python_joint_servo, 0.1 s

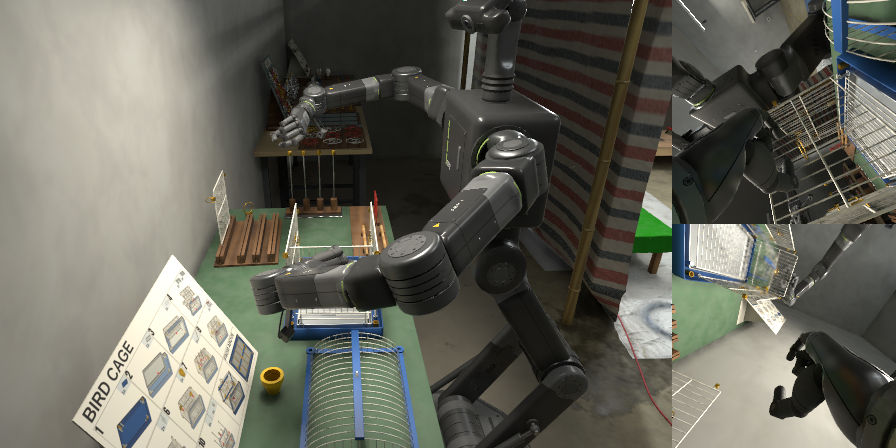R joints 107 76 -112 93 -13 48 20, 517 -301 344, 84 40 -36, -43 90 0, 27, tips 16 18 107, 16 76 108, 6 43 74, -10 40 66, -22 39 59. L joints 75 51 -101 83 -17 89 -17, 356 133 203, -1 -98 -19, 100 -1 0, 23, tips 16 -20 107, 17 -72 108, 6 -45 63, -10 -43 56, -22 -41 51. Torso joints 378. Base. Camera 342 1061 752, 0 -90 -44, -100 1 -2
right.servo_j([1.865, 1.323, -1.960, 1.629, -0.229, 0.834, 0.344])
right.gripper.move(0.027)
right.move_thumb(0.016, 0.018, 0.107)
right.move_index(0.016, 0.076, 0.108)
right.move_middle(0.006, 0.043, 0.074)
right.move_ring(-0.010, 0.040, 0.066)
right.move_little(-0.022, 0.039, 0.059)
left.servo_j([1.303, 0.883, -1.756, 1.453, -0.292, 1.561, -0.298])
left.gripper.move(0.023)
left.move_thumb(0.016, -0.020, 0.107)
left.move_index(0.017, -0.072, 0.108)
left.move_middle(0.006, -0.045, 0.063)
left.move_ring(-0.010, -0.043, 0.056)
left.move_little(-0.022, -0.041, 0.051)
torso.move(0.378)
base.move(0.000, 0.000, 0.000)

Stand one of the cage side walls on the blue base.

right.move_index(0.016, 0.075, 0.108)
right.move_middle(0.006, 0.044, 0.074)
right.move_ring(-0.010, 0.040, 0.065)
right.move_little(-0.021, 0.040, 0.059)
left.servo_j([1.300, 0.883, -1.756, 1.453, -0.293, 1.558, -0.300])
left.gripper.move(0.008)
left.move_thumb(0.016, -0.027, 0.104)
left.move_index(0.018, -0.064, 0.106)
left.move_middle(0.006, -0.045, 0.062)
left.move_little(-0.021, -0.041, 0.051)
